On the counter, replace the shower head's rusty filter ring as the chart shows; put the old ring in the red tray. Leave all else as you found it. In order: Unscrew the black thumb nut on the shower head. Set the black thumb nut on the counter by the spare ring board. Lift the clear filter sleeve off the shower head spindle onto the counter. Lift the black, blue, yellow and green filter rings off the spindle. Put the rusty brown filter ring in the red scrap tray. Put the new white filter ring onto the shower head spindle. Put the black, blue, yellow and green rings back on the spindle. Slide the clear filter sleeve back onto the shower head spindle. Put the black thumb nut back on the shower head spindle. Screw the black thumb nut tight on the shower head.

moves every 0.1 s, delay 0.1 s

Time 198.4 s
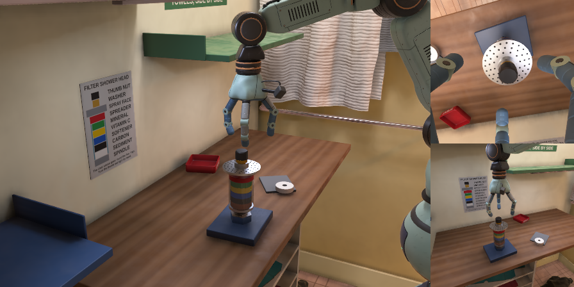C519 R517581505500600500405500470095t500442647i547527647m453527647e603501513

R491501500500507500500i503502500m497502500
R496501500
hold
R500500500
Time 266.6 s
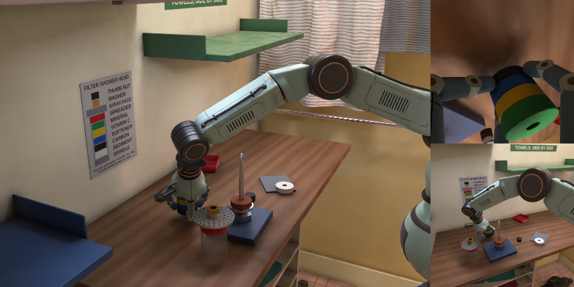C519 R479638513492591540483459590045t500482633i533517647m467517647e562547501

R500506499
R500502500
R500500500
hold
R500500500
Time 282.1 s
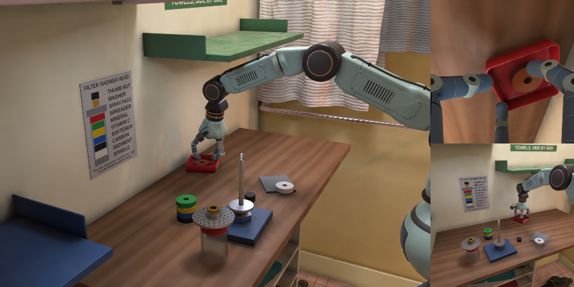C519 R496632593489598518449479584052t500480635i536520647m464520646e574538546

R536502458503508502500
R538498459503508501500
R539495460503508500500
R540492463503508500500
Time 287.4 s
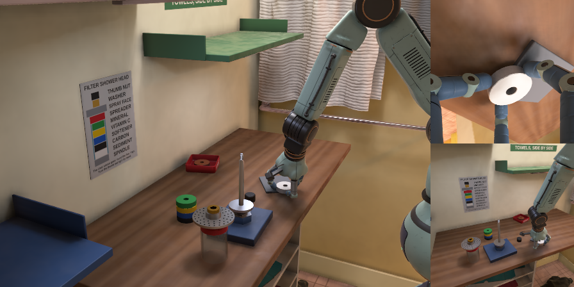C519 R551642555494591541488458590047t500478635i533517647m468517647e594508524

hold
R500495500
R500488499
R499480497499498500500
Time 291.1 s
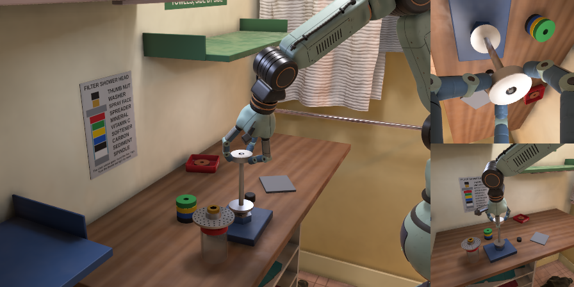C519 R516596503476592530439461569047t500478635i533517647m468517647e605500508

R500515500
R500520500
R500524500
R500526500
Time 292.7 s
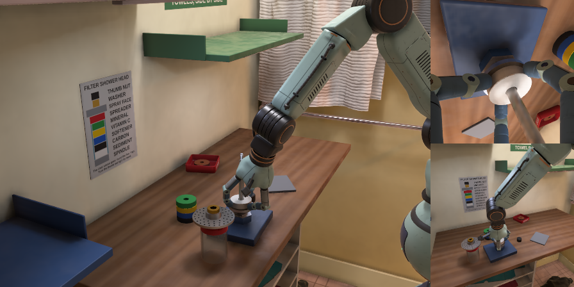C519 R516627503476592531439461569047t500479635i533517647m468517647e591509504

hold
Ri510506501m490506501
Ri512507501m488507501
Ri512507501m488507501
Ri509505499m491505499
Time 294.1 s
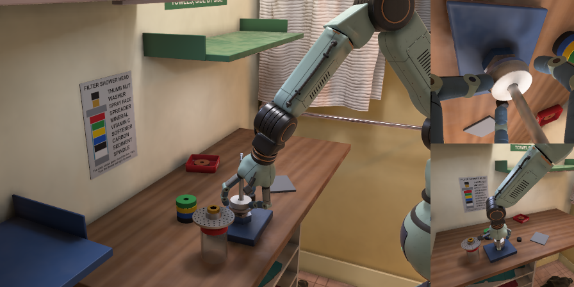C519 R517624502476592530439461569064t500480634i544524647m456523647e592508504

R501471496500504500500
R494468500500507500500m500502500
R484468504501510501500
R476472507501511501500
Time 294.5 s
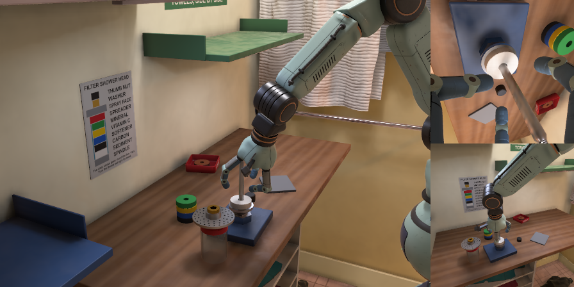C519 R515609501478592533446461574064t500480634i544525647m456525647e597505505

R469483509500510500500
R463494510500510500500
R460509510501511501500
R458519508501512501500
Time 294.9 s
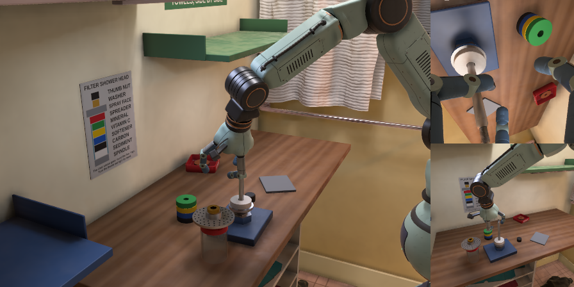C519 R502605505483592536457461581064t500480634i544525647m456525647e590510504

R460528504501512501500
R464533500501512502500
R470534497501511502500
R477531495501509501500
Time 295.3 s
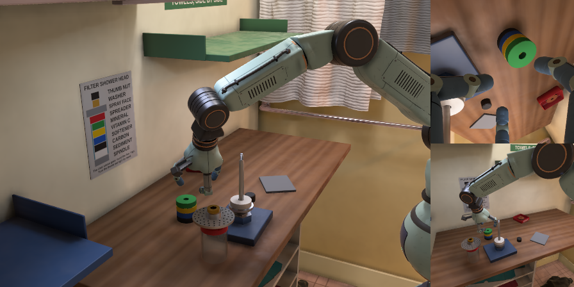C519 R485619506490591539475459588064t500480634i544525647m456525647e570531500

R485525495501507501500
R491517496501505501500
R496508498
R499502499500500501500
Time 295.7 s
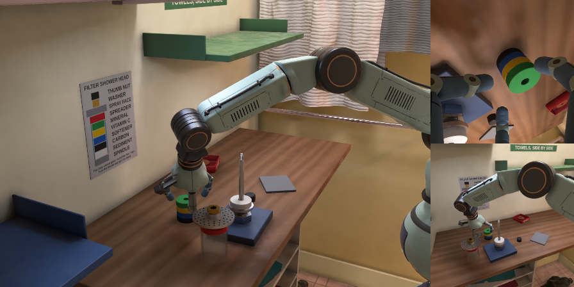C519 R480627504493591541482458589064t500480634i544525647m456525647e565542497

hold
hold
R500506503
R499511506
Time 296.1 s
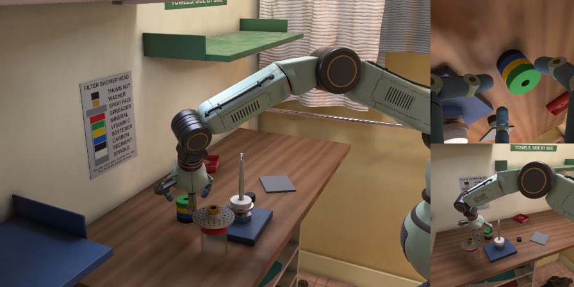C519 R480628505492591541482458589064t500480634i544525647m456525647e565541497

R499515507
R499516508
R499517508
R498517508
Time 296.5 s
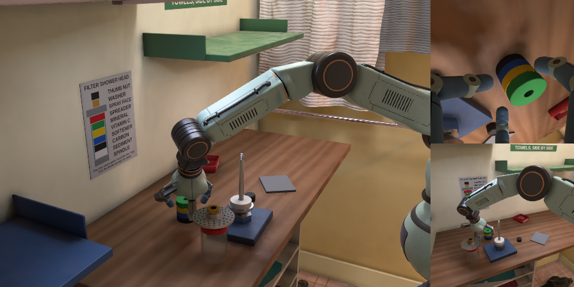C519 R480634508492591541482458589064t500480634i544525647m456525647e564544498

R499517507
R499515507
R499512508
R499510508
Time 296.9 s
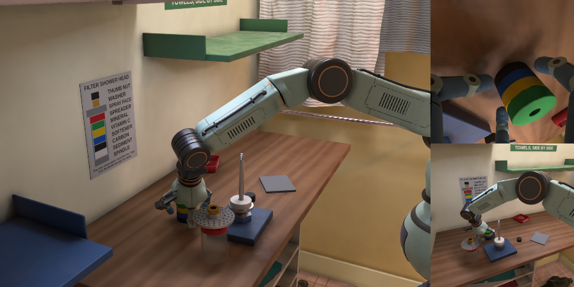C519 R479641511492591541482458589064t500480634i544525647m456525647e561548500

R498506507499500500500
R498504506
hold
R500501501
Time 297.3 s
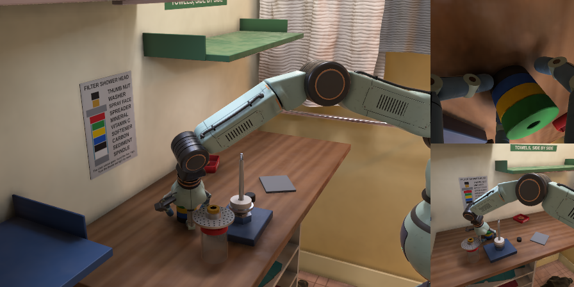C519 R478643514492591540482459589064t500480634i544525647m456525647e561549501

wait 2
Ri491495500m509495500
Ri495497503m505497503
Ri488493498m512493498
Ri488493498m512493498
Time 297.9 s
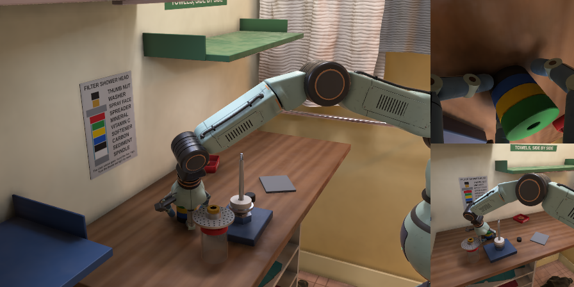C519 R478643514492591540482459589056t500480634i538522648m462522648e561549501

Ri488493498m512493498
Ri488494497m512494497
Ri488495497
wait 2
R500495500
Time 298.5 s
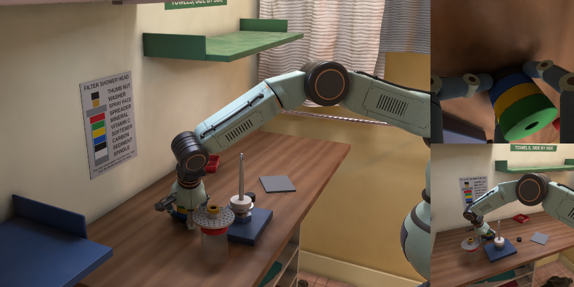C519 R478643514492591540482459589047t500479635i533517647m468517647e561549501

R500489500
R501481500500498500500
R502475499500496500500
R504468497500494500500
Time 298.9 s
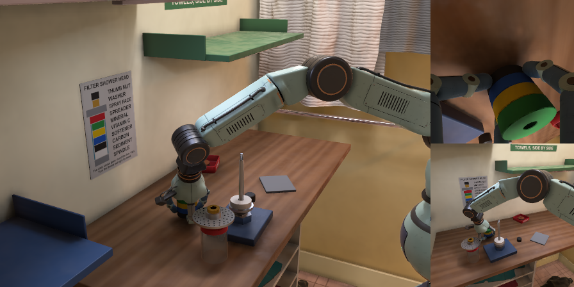C519 R479636514491591540480459589047t500479635i533517647m467516646e563544502

R506463496500492500500
R509459495500491500500
R511458494500491500500
R514458494500491500500
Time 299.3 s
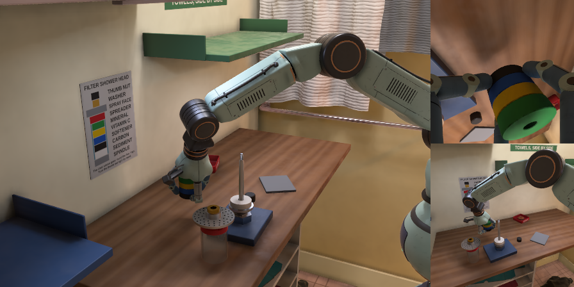C519 R482621512486591539470459586047t500479635i533517647m467516646e568534502

R516459494500491500500
R519461493500492500500
R522462493500492499500
R525464493500491499500
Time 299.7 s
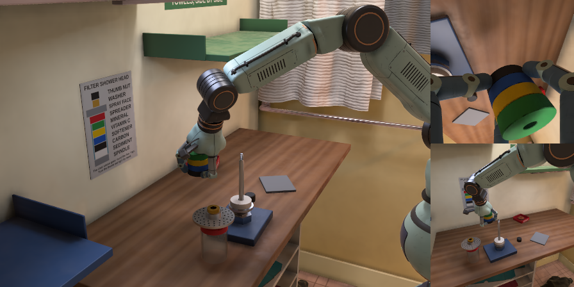C519 R489604509481591536459459581047t500479635i533517647m467516646e579520503

R528468493500491500500
R532471492500491500500
R535475492500492499500
R534482493500492499500
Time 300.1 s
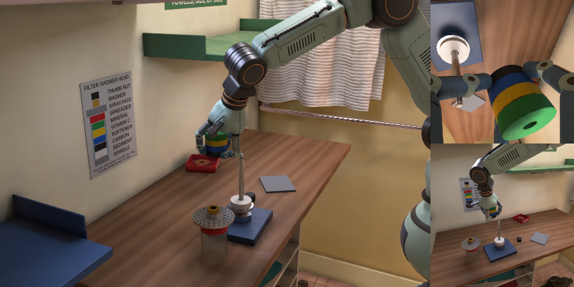C519 R502591506476591534448459575047t500479635i533517647m467516646e594507505

R531489494500493499500
R525495496500495499500
R518500498500497500500
R510504499500498500500
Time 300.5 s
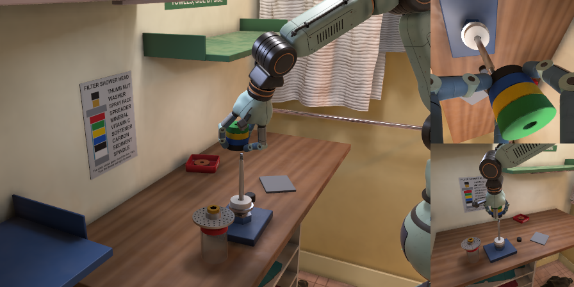C519 R515587503472591531441458569047t500479635i533517647m467516646e609498508

R504507500
hold
hold
hold
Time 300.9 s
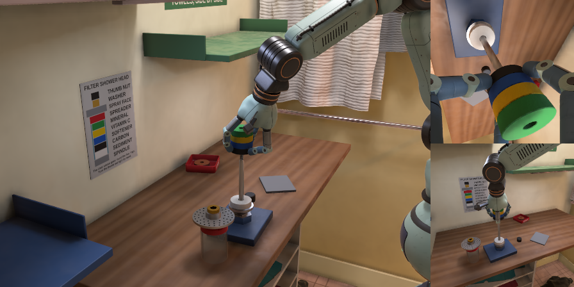C519 R516589503473591531440459569047t500479635i533517647m467516646e609498508

R500503499499500499500
R500506499498500499500
R500508500
R501509500
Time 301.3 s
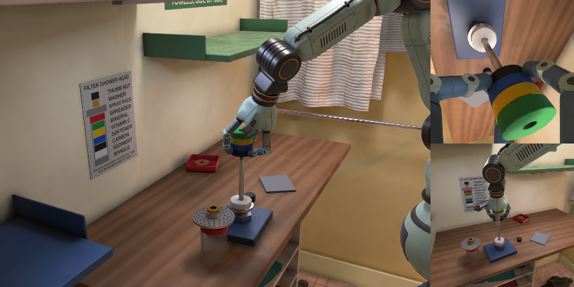C519 R516591503474592529440460569047t500479635i533517647m467516646e608499508

R501510500
R500511500
R500511500
R500510500
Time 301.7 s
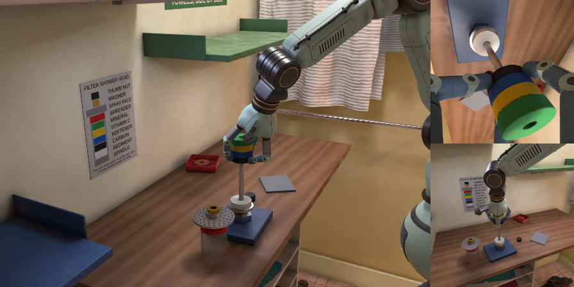C519 R516595503474592529440461569047t500479635i533517647m467516646e607499508

R500509500
R500510500
R500511500
R500511500
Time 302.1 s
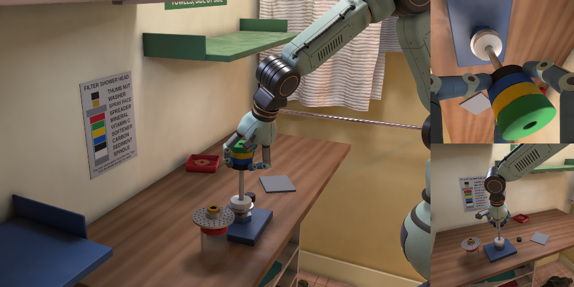C519 R516601503474592529440461569047t500479635i533517647m467516646e604500508

R500510500
R500510500
R500510500
R501511500
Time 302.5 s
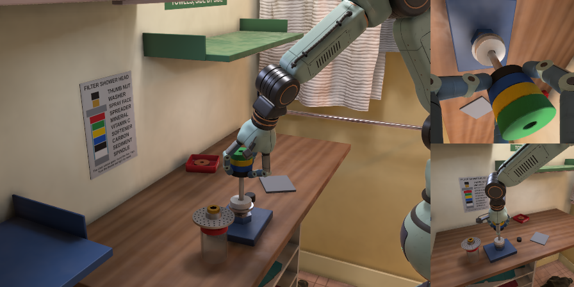C519 R516605503473592529440460569047t500478635i533516647m467516646e602502507

R501513500
R500516500499500499500
R500521500
R499525500
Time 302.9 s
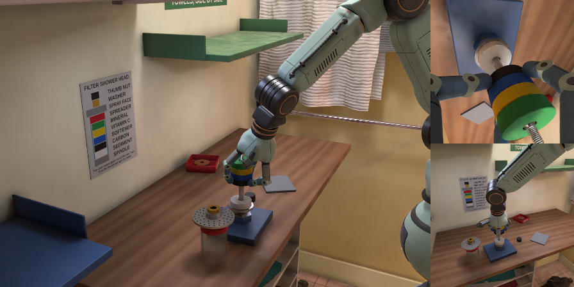C519 R516611503474592529439462570047t500478635i533517647m467516646e600503507

R500522500
R500517500
R500511500
R500508500
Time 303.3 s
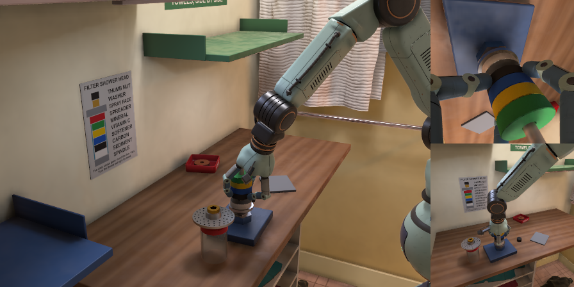C519 R516620503475592529439462570047t500478635i533516647m467516646e595506506

R500507500
R500506500
R500503500
hold
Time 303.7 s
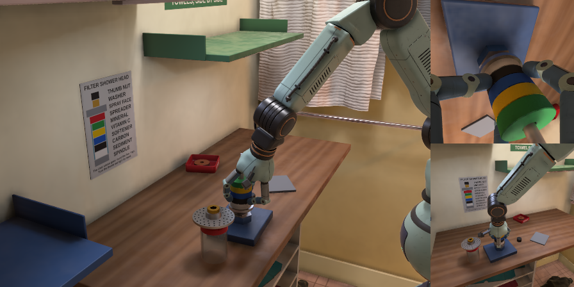C519 R516623503474592529439462570047t500479635i533517647m467516646e593507505

hold
R500502500t500499501i491498498m509498498
Rt500486510i503504503m497504503
Rt500463515i520514504m480514504
Rt500448510i530519502m470519502
Rt500456501i531519497m469519497
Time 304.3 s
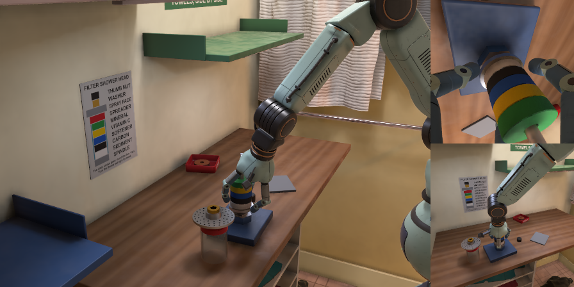C519 R516623503474592529439462570099t500443650i550529651m450529651e593508505

Rt500478497i521512496m479512496
Rt500491498
Rt500496499
Rt500497499
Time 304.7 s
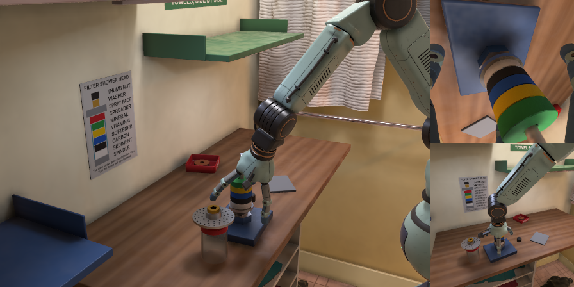C519 R516623503474592529439462570142t500418647i571541647m430541647e593507505

hold
R501496499t500501500
R503490496
R505484494499499499500t500501500
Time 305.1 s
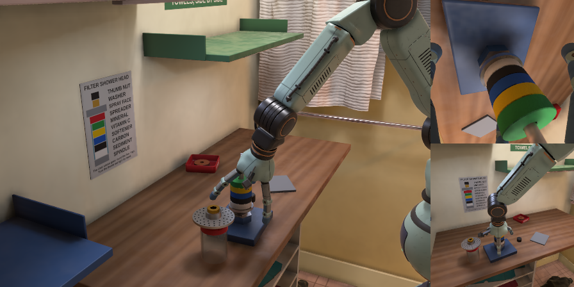C519 R516621502474592529439462570142t500418647i571541647m429541647e594507505

R506481494499498499500
R504480494499495498500
R501479494497492497500
R496478495496489496500
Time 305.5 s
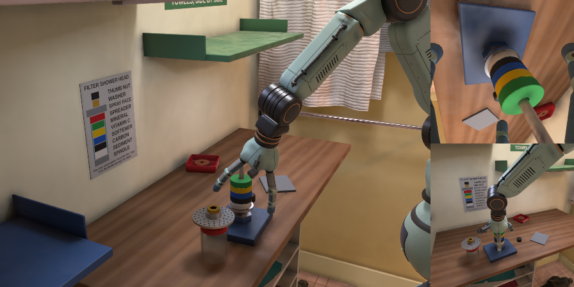C519 R518613500475594524433465566142t500418647i571541647m429541647e600503506

R490475495495486495500
R484475493495485494500
R479478491496485494500
R476483488496484494500
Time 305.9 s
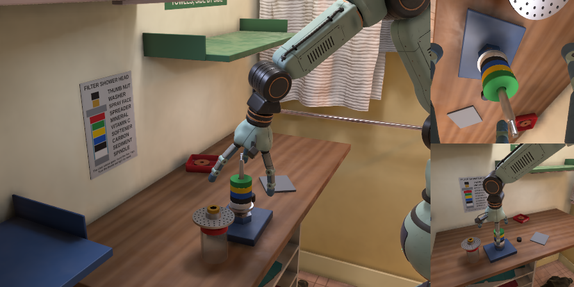C519 R513603497478597514420474554142t500418647i571541647m429541647e601502508

R475488484496484494500
R477495481497484494500
R479500477497484493500
R481503474497484493500
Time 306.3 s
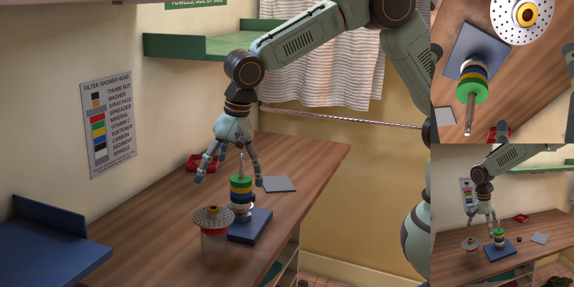C519 R503599488487599504406486531142t500418647i571541647m429541647e590510505

R484506473498485493500
R488507473499486494500
R491508474499486495500
R494507480499489495500
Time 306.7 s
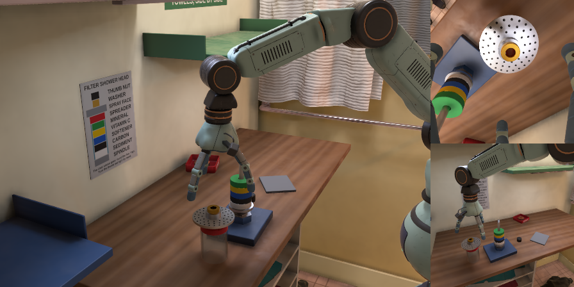C519 R497602476496600501401496510142t500418647i571541647m429541647e580519499

R497506487499493496500
R499504492499496498500
hold
hold
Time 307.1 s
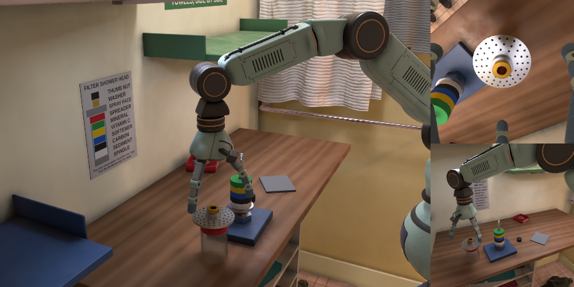C519 R497604472500600499400500503142t500418647i571541647m429541647e577523497

hold
hold
R499508501501500501500t500506500i495497500m505497500
R499517501t500512500i490494500m510494500
R499528501t500511499i491495499m509495499
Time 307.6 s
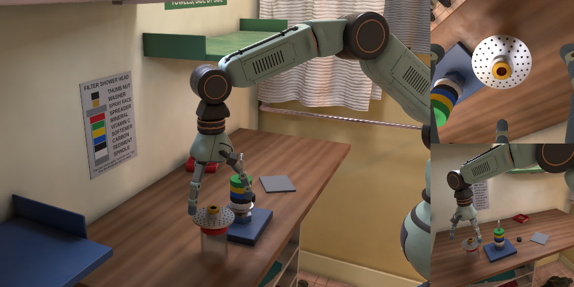C519 R496606472499600500400499502139t500422647i567539648m433539647e577523497

R500536501t500509500i492495499m509495499
R500537500t500506500i491495499m509495499
R500533500t500505500i490495500m510494500
R500524500t500505500i490494500m511494500
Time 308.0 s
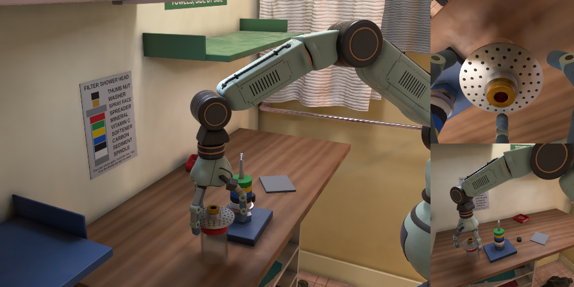C519 R496622473500600500400500502109t500435647i553531647m447531646e573528496

R501515500t500507500i489494500m511494500
R500510500t500508500i490494500m511494500
R500508500t500508500i491495500m505497500
R500509500t500508500i496497500m504497500
